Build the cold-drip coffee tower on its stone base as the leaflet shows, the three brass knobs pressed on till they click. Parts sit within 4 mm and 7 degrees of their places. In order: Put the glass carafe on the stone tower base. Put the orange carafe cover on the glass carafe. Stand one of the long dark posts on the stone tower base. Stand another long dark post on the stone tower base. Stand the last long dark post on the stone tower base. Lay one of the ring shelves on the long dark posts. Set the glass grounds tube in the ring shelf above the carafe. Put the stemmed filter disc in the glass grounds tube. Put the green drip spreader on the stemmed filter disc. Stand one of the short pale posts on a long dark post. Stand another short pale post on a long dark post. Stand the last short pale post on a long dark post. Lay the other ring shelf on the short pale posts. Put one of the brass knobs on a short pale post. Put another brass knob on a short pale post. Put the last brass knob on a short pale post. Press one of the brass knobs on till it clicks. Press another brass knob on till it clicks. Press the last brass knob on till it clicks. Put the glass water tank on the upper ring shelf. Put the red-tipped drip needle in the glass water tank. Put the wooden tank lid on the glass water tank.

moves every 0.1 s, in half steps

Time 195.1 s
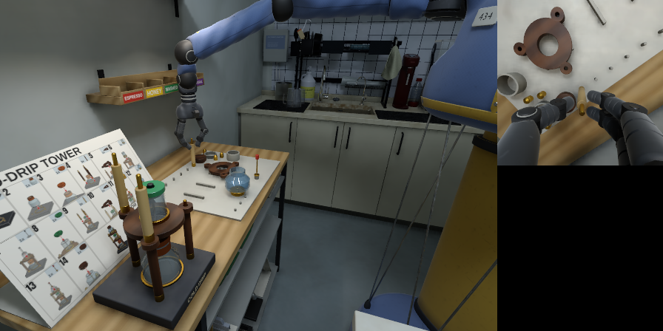C524 R440593520501600500412501452020t500479677i515521678m485522678e534459553

R504512498t500505500i500495500m500496500
R504502498t500505500i500495500m500496500
R502496498t500505500i500495500m500496500
Rt500505500i500495500m500496500
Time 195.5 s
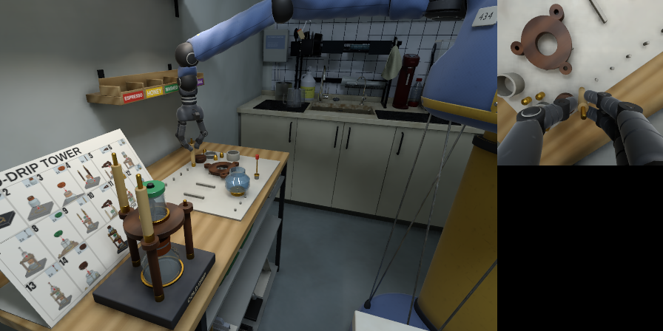C524 R440595520500600500412500452010t500484677i515516678m485518678e533460552

Rt500505500i500495500m500496500
Rt500500499i500495500m500501500
Ri500494500m500501500
Rt500500499i500494499
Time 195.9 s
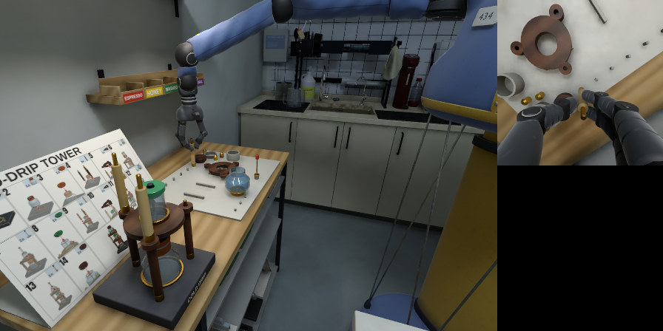C524 R440595520500600500412500452007t500484677i515511679m485518678e533460552

Rt500506499i500499499m500496499
Rt500507498i500498498m500495499
hold
Ri500497498
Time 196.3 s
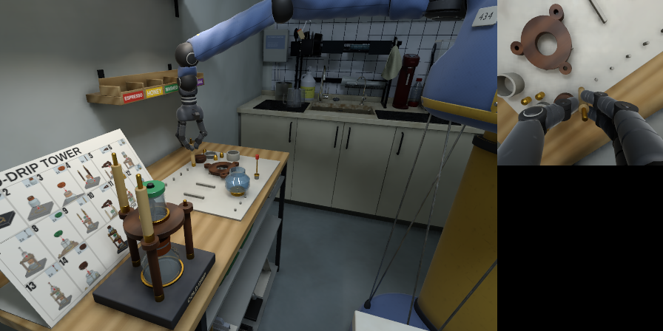C524 R440595520500600500412500452004t500487676i515510678m485518679e533460552

R502494498t500504499i500498499
R502482498m500494498
R504466496e496484498
R507456484
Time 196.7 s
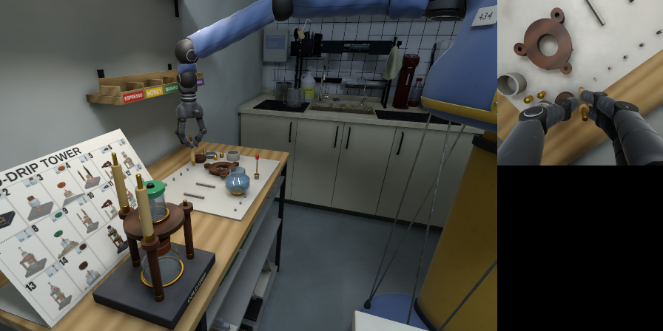C524 R440592520500600500412500452004t500487677i515509677m485518679e534458553

R508454468
R510464459500500500500
R510476459
R508486472
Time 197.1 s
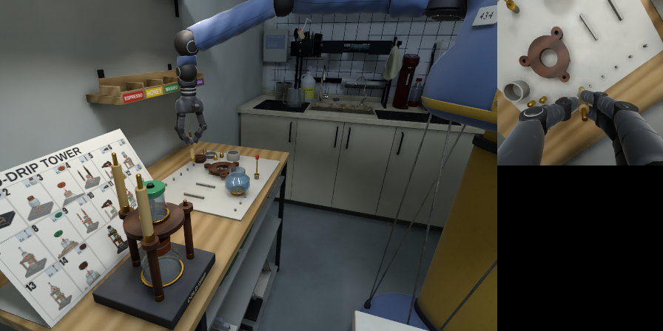C524 R442585512500600500412500452004t500487677i515509677m485518679e534454553

hold
R502496498i500500501
hold
R504494494
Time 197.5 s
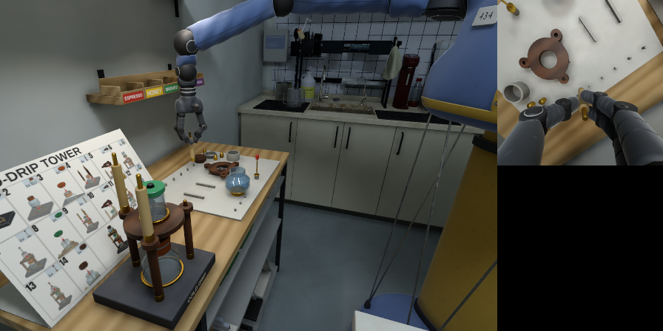C524 R442585512500600500412500452004t500487677i515510678m485518679e534454552

R510484467
R514474437e487490477
R517466413e484486471
R522462403e482488467
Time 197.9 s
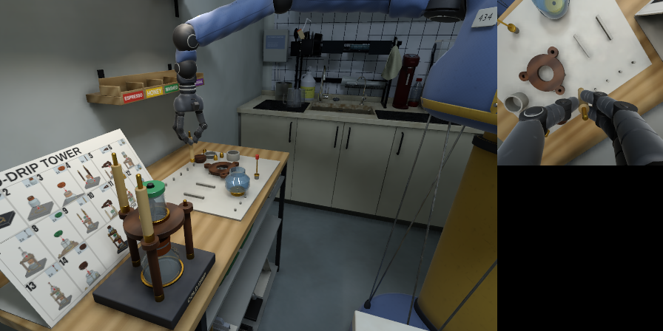C524 R444580498500600500412500452004t500487677i515510678m485518679e532452549

R522460397e478490461
R522462399500500500500e478490459
R520462399e478488457
R522462399e477488451
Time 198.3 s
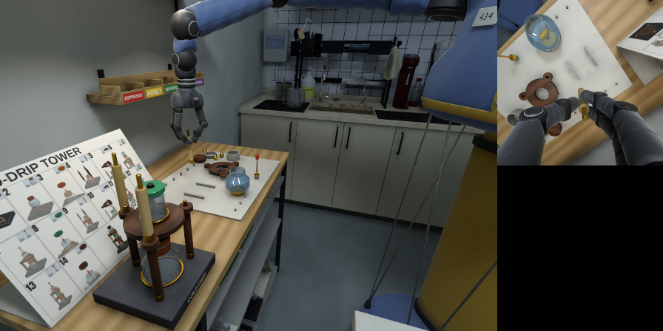C524 R447573480499600500412499453004t500487677i515510678m485518679e528448542

R522462399500500500500e477486449
R522460397
R522460397
R522462399502500500500
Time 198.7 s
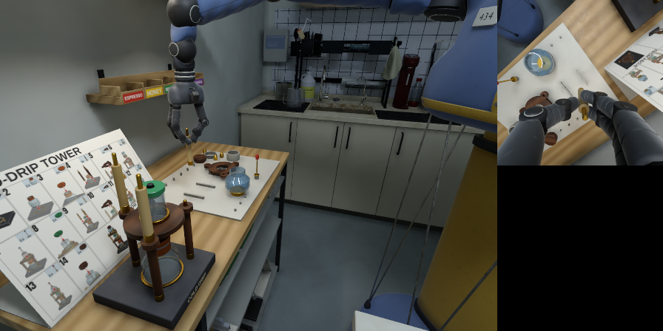C524 R452565456499600500412499453004t500487677i515510678m485518679e524444532

R522462399e478488437
R522462399e480478433
R522462399e482460425
R522462399e485458421
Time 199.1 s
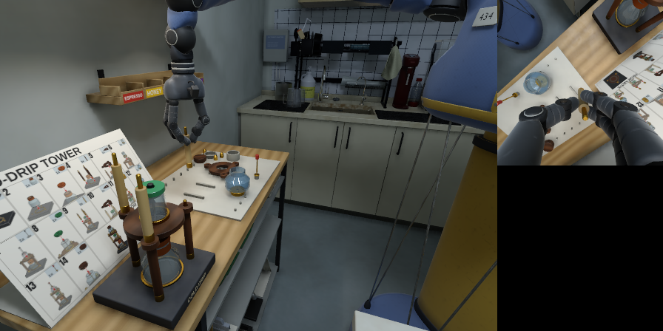C524 R456558435499600501412499453004t500487677i515510678m485518679e520439518

R522458397500500502500e486470425
R522462399e486490429
R522462399e486492425
R522462399e489486417
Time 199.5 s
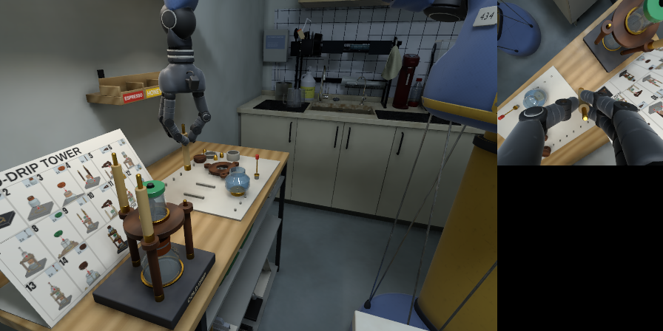C524 R459550414498600501412499453004t500487677i515510678m485518679e517433502

R522462399e497460410
R522462399e499462408
R522460397t500505497i500500499m500493497e499476412
R522462399500500502500t500505498e499490414
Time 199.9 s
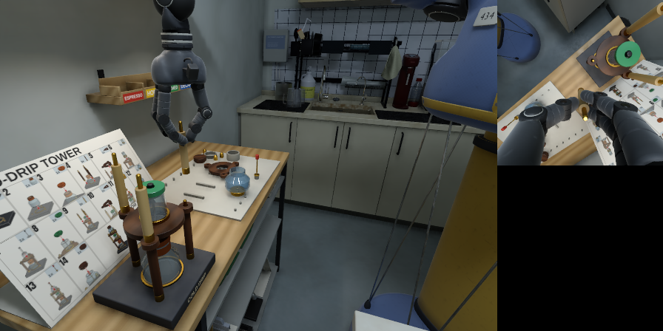C524 R463543392498600501412499453004t500487676i515510678m485518678e516425484

R522464401e501494414
R520470405m500494498e503498416
R516498427
R513526455
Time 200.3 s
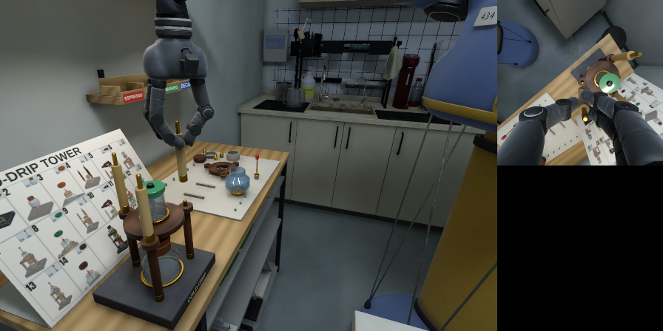C524 R466540375498600501412498453004t500487677i515510677m485518678e517424468

R507538480
R502530494
R502516500
hold
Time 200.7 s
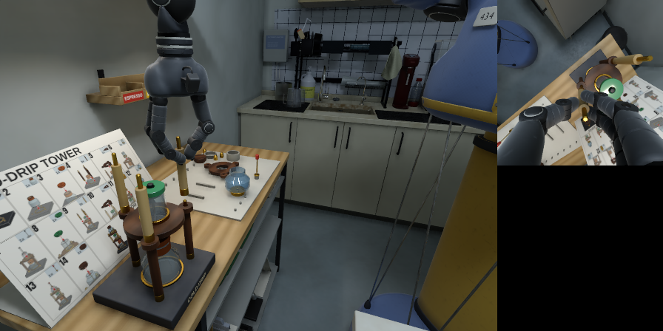C524 R466546374498600501412498453004t500487677i515510677m485518678e516429466

hold
hold
hold
hold
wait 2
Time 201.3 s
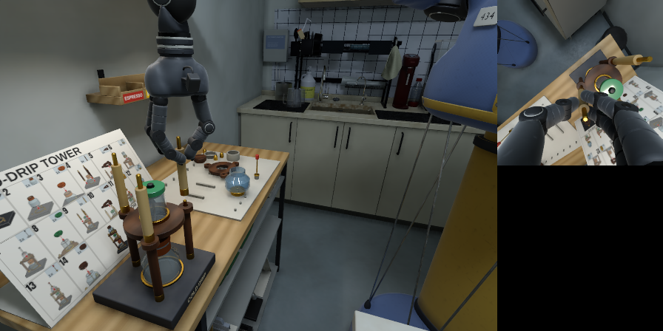C524 R466546374497600501412498453004t500487677i515510677m485518678e516429466

R504498500
hold
hold
hold
R502504496
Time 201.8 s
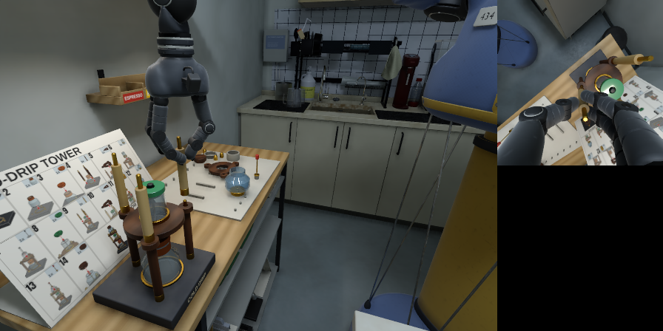C524 R466546374497600501412498453004t500487677i515510677m485518678e516429466

R502510494
R504516494
R504518498
R504522498
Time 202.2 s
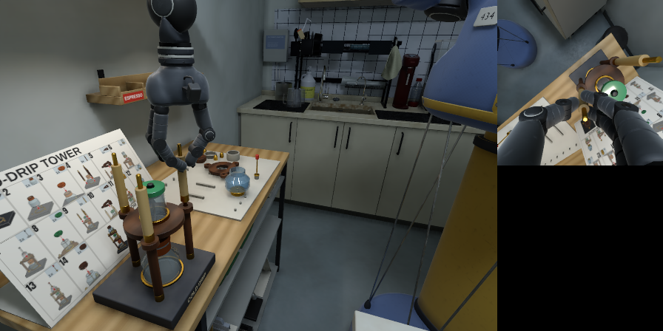C524 R466550373497600501412498453004t500487677i515510677m485518678e515431466

R502522498e499512488
R504512498e499510488
hold
R504500498t500505498m500493498
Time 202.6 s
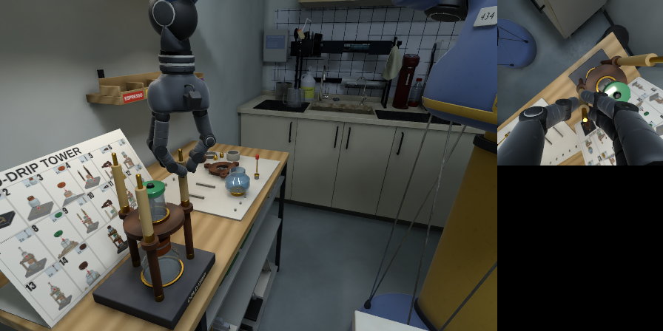C524 R467553373497600501412498453004t500487677i515510677m485518678e515432465

Rm500494498
hold
Rm500493498
R502496498t500506497i500499500
R502488498m500492497
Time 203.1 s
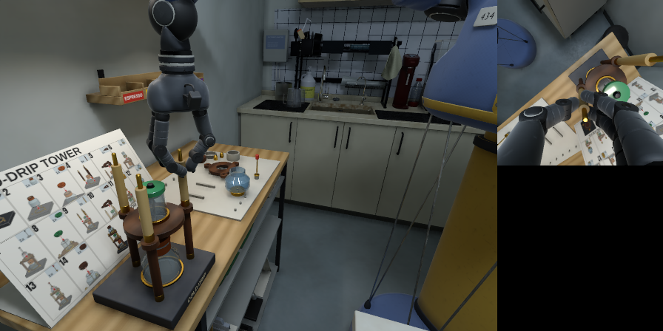C524 R466553374497600501412498453004t500488676i515510677m485518678e515432465

R504480498t500506498m500493498
R504472498t500504498m500494498
R504474500
R504484502
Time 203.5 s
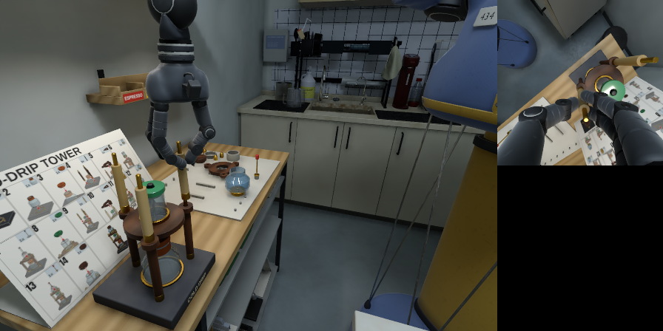C524 R467548374497600501412498453004t500487676i515510678m485518678e516430466

R504496502
hold
R502500500500500502500
hold
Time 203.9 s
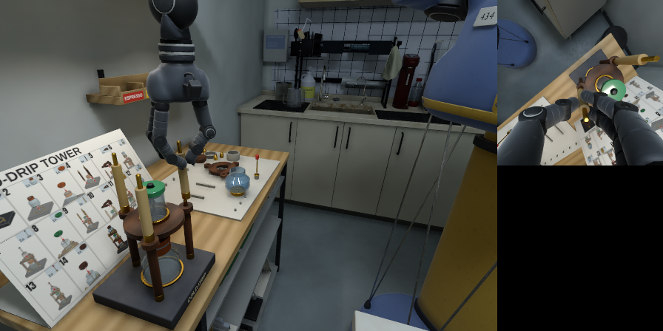C524 R467549374497600501412497453004t500487676i515510678m485518678e516430466

hold
hold
hold
R504504498498500504500
R504510496496500506500
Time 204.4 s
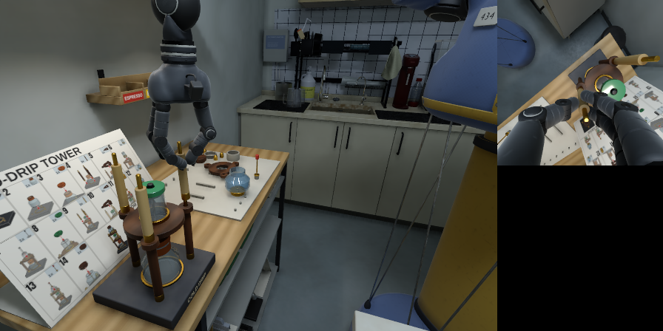C524 R467549374496600500412496453004t500487676i515510678m485518678e516430467

R504518498
R504520496498498502500
R504518496t500505499
Rm500493498
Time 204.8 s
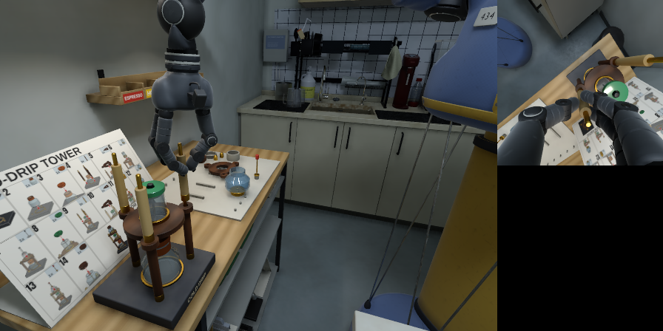C524 R467552374494600498412494452003t500488676i515509677m485517678e515432469

Rt500506498i500499500
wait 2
R502492500
R502482498e502492496
R504484498498500500500t500505498e502492504
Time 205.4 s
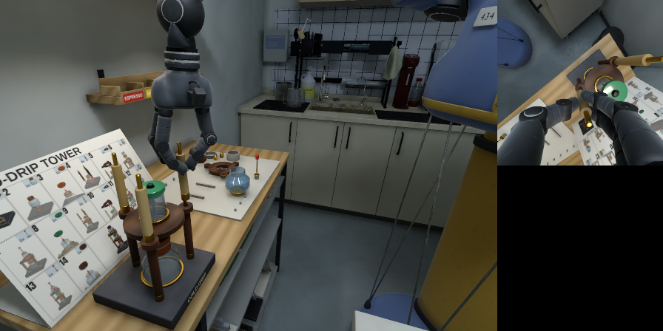C524 R467551374494600498412494452003t500488676i515510678m485518678e515431469

R506490498496500502500t500504499i500500499m500494498
hold
R502496500498500500500
hold
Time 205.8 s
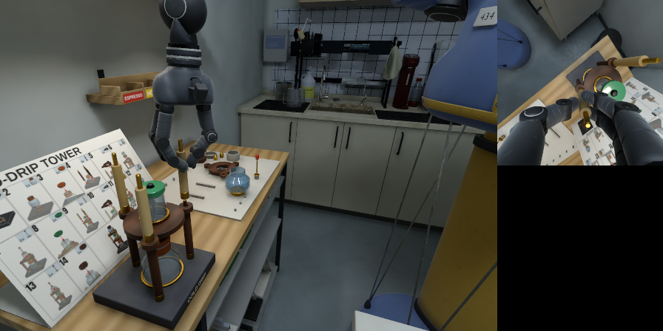C524 R467550374493600496413492452003t500488676i515510677m485518678e515431471

R502498498
hold
hold
hold
R502502500504500502500
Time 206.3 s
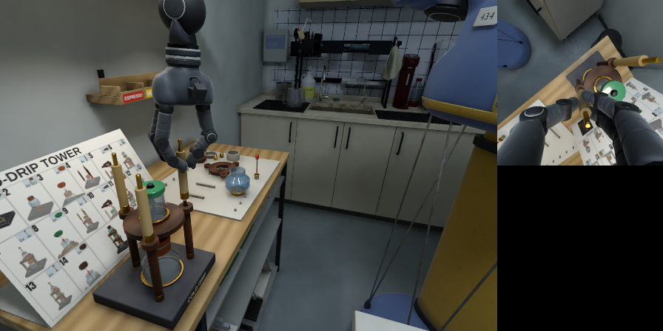C524 R467550374493600496412492452003t500488677i515510677m485518678e515431472

R502506498508500502500
R502512496
R502514498504500500500
R502516500
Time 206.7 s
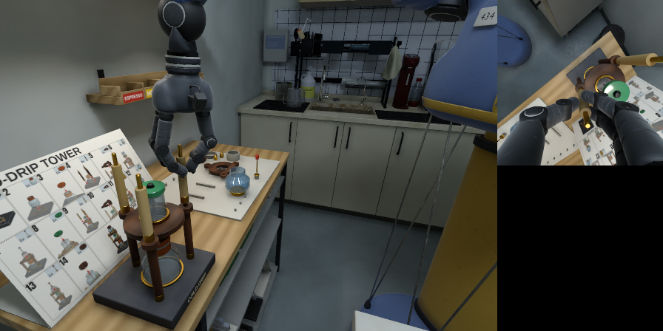C524 R467554374493600500412494452003t500488677i515510677m485518678e515432468

R502514500
R504508498
hold
hold
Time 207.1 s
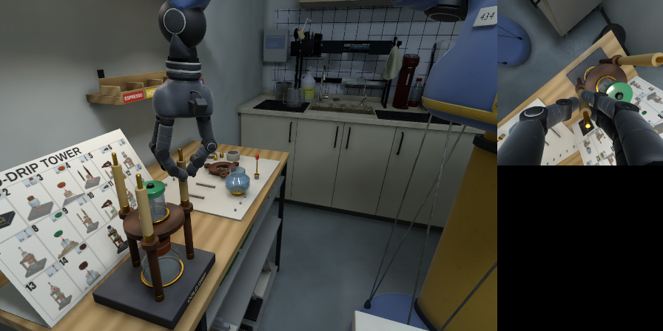C524 R467555374493600500413494452003t500488677i515510677m485518678e515433467

hold
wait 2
Rt500502499m500497499
Rt500499500m500499500
Rt500498500i500502500m500501500
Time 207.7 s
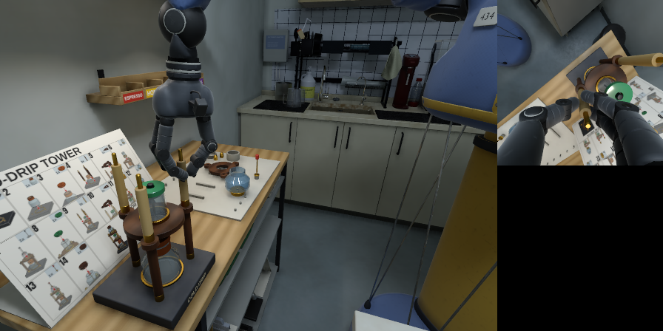C524 R467555374493600500413494452005t500487677i515510677m485518679e515433467

Rt500497500i500503500m500503500
Rt500496500i500505500m500504500
Rt500491500i500510501m500508500
Rt500483500i500519501m500515499
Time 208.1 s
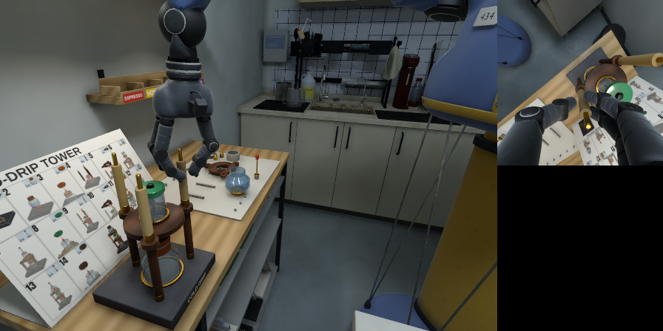C524 R467555374493600500413494452018t500480677i515517677m485524679e515433467

Rt500478500i500523501m500519500
Rm500513500
Rm500505500
hold
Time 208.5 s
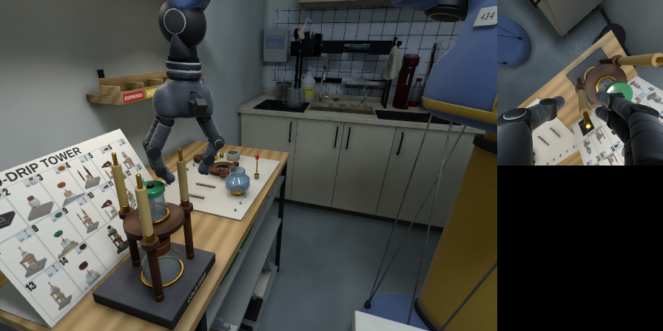C524 R467555374493600500413494452054t500462677i515536678m485539678e515433467

hold
R502492500
R502486500
R502464498
R504434498e508464498
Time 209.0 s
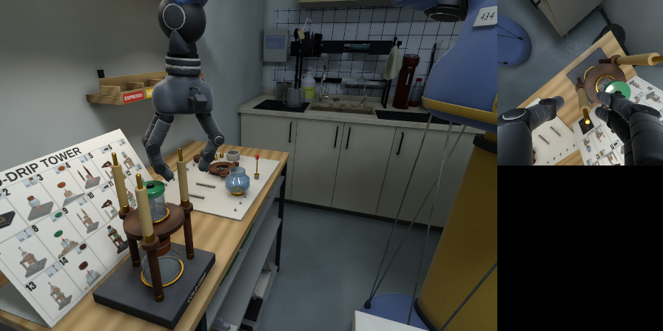C524 R467554374493600500412494452055t500461677i515538678m485538678e515432468

R504408502500498500500e512448505
R506396508500494500500e513444511
R506416526500486500500e510456527
R507456550500474498500e507472549
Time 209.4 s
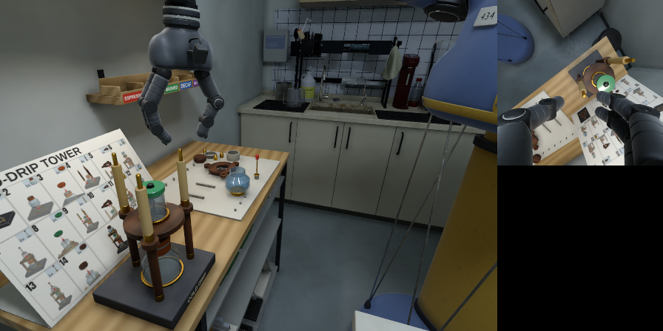C524 R467535375492600500414493449055t500461677i515538678m485538678e518420472

R508500571500466498500e502490564
R508522575500462498500
R510534575502462498500
R512534573502462498500
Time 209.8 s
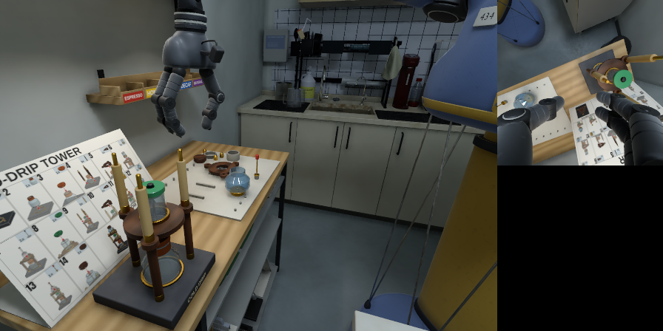C524 R469537392494600498432494427055t500461677i515538678m485538678e519418487

R512534571502462498500
R512534573500462498500e504510560
R512534573500464498500e507506558
R510534573500464498500
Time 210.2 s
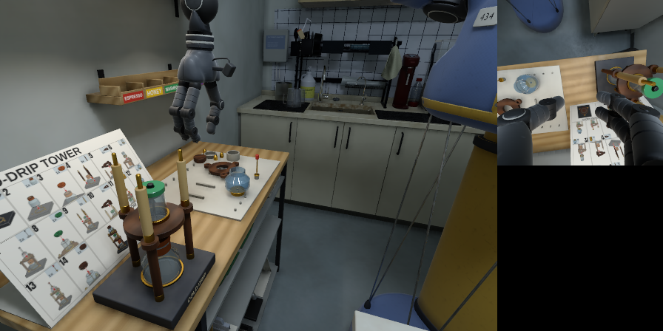C524 R471545407495600497454495411055t500461677i515538678m485538678e520419501

R510532573502462498500
R510534573502462498500
R510534573502462498500
R510534573500462500500e508530563
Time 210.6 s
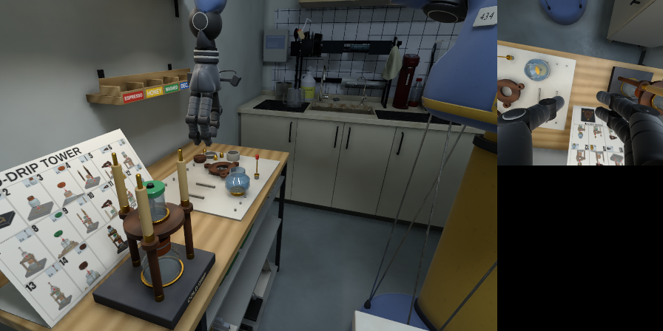C524 R472553423497600497480496402055t500461677i515538678m485538678e522421513

R512532573500464500500e508540567
R512534573502464500500
R512534573502462498500
R510534571502462498500e513536557
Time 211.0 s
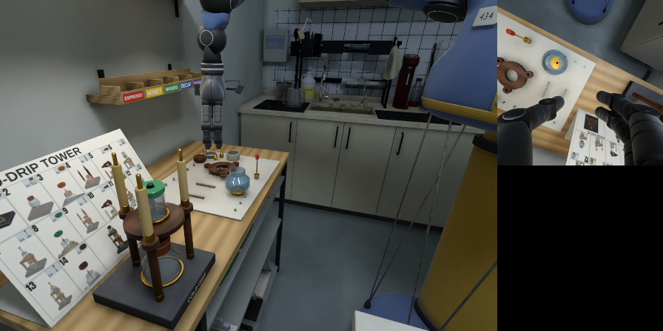C524 R474560439499600497508497400055t500461677i515538678m485538678e525427526

R510532571502464500500e514544563
R512534575502464500500
R510534573502462500500e517532553
R510534571502462500500e519544557
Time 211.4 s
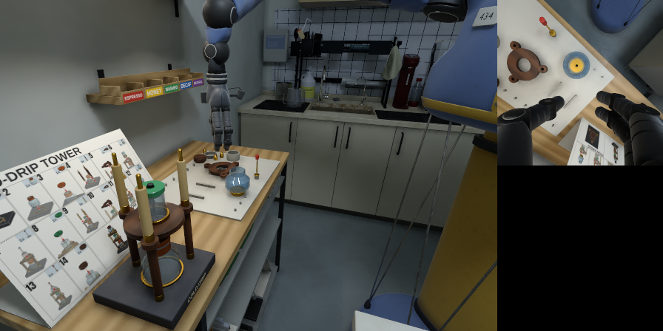C524 R476568454500600498534498406055t500461677i515538678m485538678e529434538

R510534571502462500500
R510534573502462500500
R512534573502462500500e525540556
R512532571502462500500e527544558
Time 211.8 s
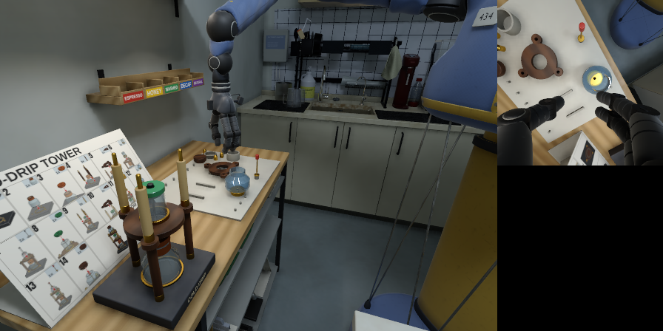C524 R478576470500600499559499419055t500461677i515538678m485538678e534441550

R512534575502464500500
R510532573502464500500e527532548
R510534571502462500500e529542550
R510534571502462500500e528534544
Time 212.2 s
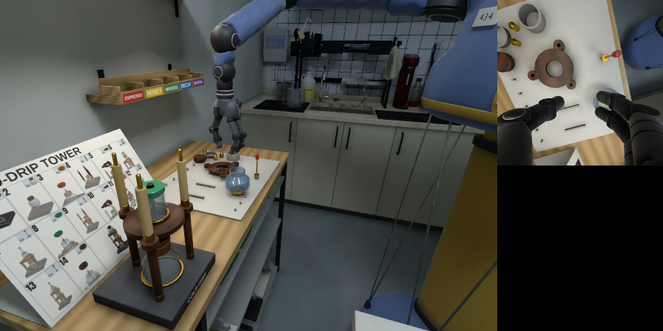C524 R480584486501600500579499438055t500461677i515538678m485538678e540448561

R510534573502462502500
R510538571502464502500e532534544
R510544561500470502500e528544538
R508554543500478500500e513540519
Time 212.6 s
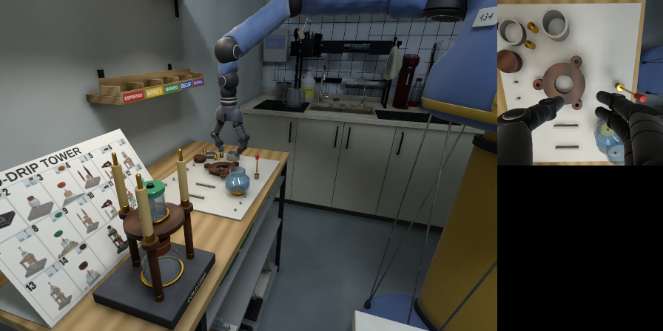C524 R481593500500600500592500460055t500461677i515538678m485538678e546454569

R505552520500488500500
R504542502
R502522498
hold
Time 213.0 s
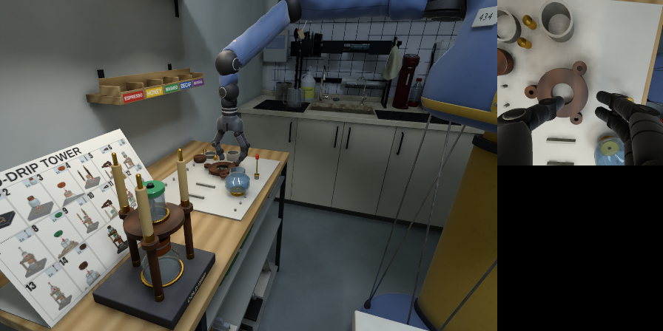C524 R482602503500600500594500465055t500461677i515538678m485538678e546459569

hold
R502496500
hold
hold
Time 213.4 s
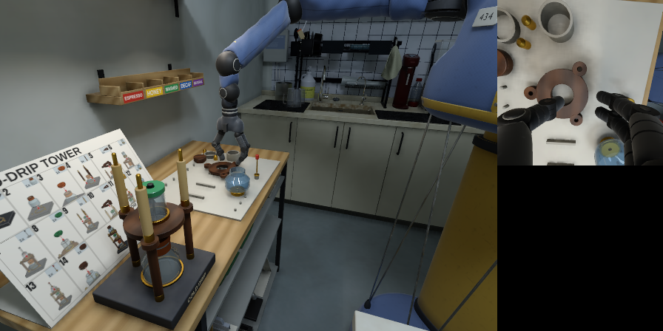C524 R482602503500600500594500465055t500461677i515538678m485538678e546459569

hold
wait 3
R502494496
hold
hold
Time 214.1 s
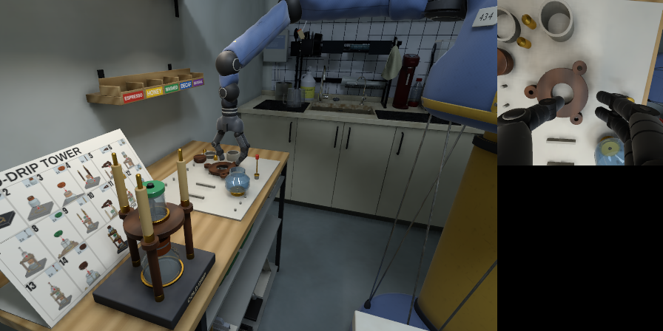C524 R482602503500600500594500465055t500461677i515538678m485538678e546459569

hold
R504516498502500502500t500505500i500495500m500495500
R504534496
R504542496500500502500t500505500i500495500m500495500e494538494
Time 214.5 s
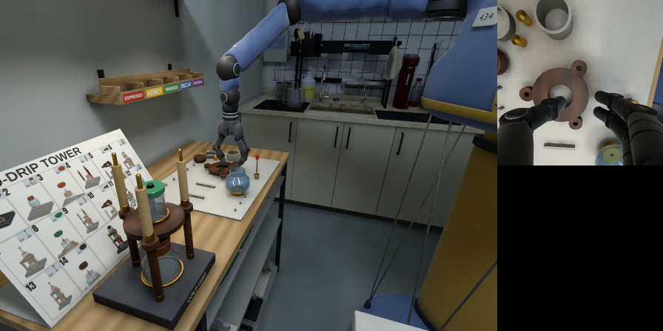C524 R482607503499600501594501465047t500465677i515534678m485535678e545461568

R502538496t500505500i500495500m500495500e504546502
R502530500t500505500i500495500m500495500
R502522500t500505500i500495500m500495500
Rt500505500i500495500m500495500
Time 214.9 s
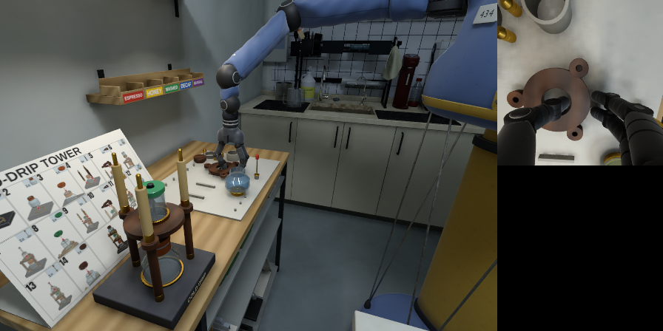C524 R482614503499600501594501465036t500470677i515528678m485529678e545467568

R502500498t500505500i500495500m500495500
Rt500505500i500495500m500495500
Rt500505500i500495500m500495500
Rt500501500i500499500m500495500
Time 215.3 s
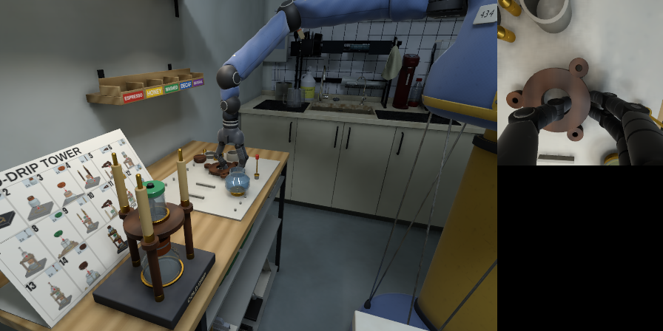C524 R482613503499600501594501465027t500475677i515524678m485524678e545468568

Rm500498500
Rt500511496i500492497m500492497
Rt500522491i500483494m500485494
Rt500530486i500477491m500478491
hold
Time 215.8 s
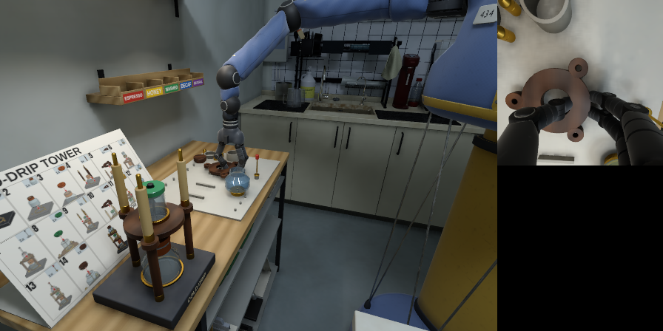C524 R482614503499600501594501465023t500477676i515522677m485522678e545468568

hold
R502480498t500527488
R502464496
R501448490
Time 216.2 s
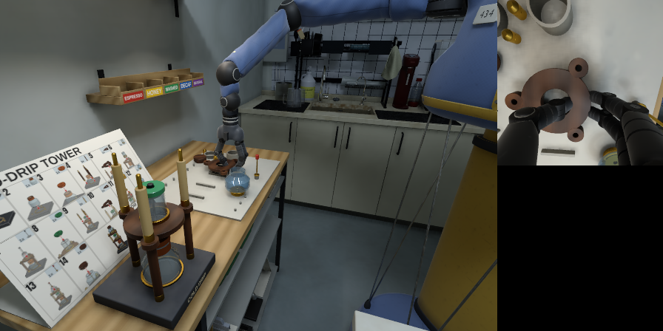C524 R482609502499600500594501465023t500477676i515522677m485522678e546466569

R501444482
R500448472
R498462468
R499480476
